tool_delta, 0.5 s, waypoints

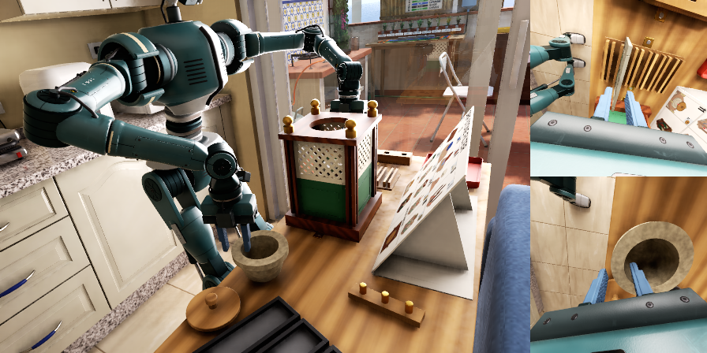R -122 457 622, -1 100 1, 99 1 -16, 40. L 226 398 1070, -9 98 -16, 85 0 -53, 24. Base. Camera 536, -5 43 90, 99 12 0

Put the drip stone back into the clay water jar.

R499500504500500500460
